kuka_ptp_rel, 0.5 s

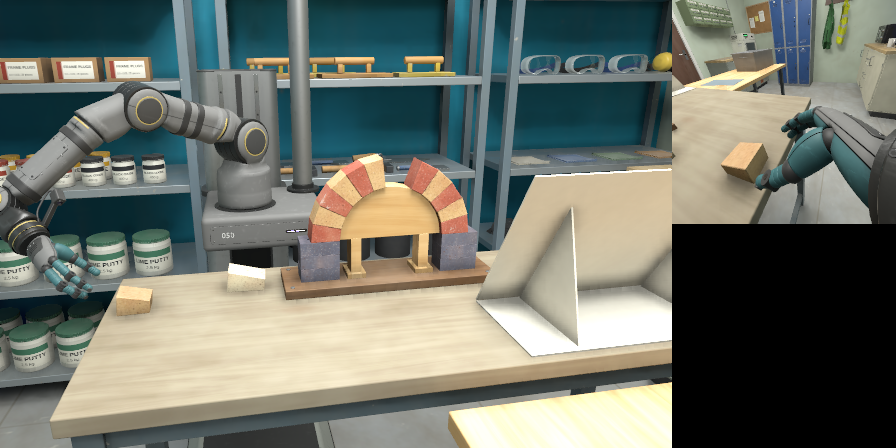R joints 52 61 -10 67 64 86 -69, 430 -276 64, -3 76 -64, 100 4 0, 68, tips 13 -1 105, 18 79 105, 3 80 106. Torso joints 582. Base. Camera 1329 -2 423, -94 17 -30, 18 98 -1

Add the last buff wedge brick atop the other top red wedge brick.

PTP_REL {A1 -2.53, A2 -2.75, A3 2.15, A4 13.59, A5 2.14, A6 -7.81, A7 -8.12}
GRIP(52.7)
SET_thumb({thumb_x 0.2, thumb_y 3.3, thumb_z 0.1})
SET_index({index_x -0.1, index_y -5.9, index_z 0.0})
SET_middle({middle_x 0.1, middle_y -6.1, middle_z 0.0})
